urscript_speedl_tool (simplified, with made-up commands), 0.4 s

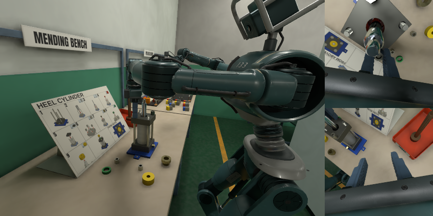R 14 121 939, -54 77 -33, -52 0 86, 49. L -110 242 658, 0 100 0, 20 0 -98, 17. Base. Camera 430, 2 30 95, 100 -5 0

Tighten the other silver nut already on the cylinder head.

right: speedl(in_tool([0.000, 0.000, 0.000, 0.00, 0.00, 0.00]), a=5)
right: rq_move(141)
left: speedl(in_tool([0.000, 0.001, 0.000, 0.00, 0.00, 0.22]), a=5)
left: rq_move(255)
set_base([0.000, 0.000, 0.000])
